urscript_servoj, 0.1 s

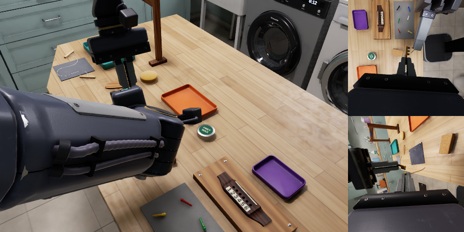R joints -12 37 -5 100 66 42 147, 528 23 222, 24 84 -50, -9 -49 -87, 4. L joints -16 44 -9 66 9 74 88, 566 67 231, -6 -37 -93, -98 17 0, 4. Torso joints 519. Camera 357 -374 584, 44 61 -66, 80 -60 -1
servoj([-0.2025, 0.6377, -0.0875, 1.7412, 1.1584, 0.7386, 2.5654]) # right
rq_move(246) # right
servoj([-0.2862, 0.7666, -0.1528, 1.1447, 0.1501, 1.2962, 1.5356]) # left
rq_move(246) # left
set_torso([0.519])

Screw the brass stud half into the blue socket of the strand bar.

rq_move(255) # right
rq_move(254) # left
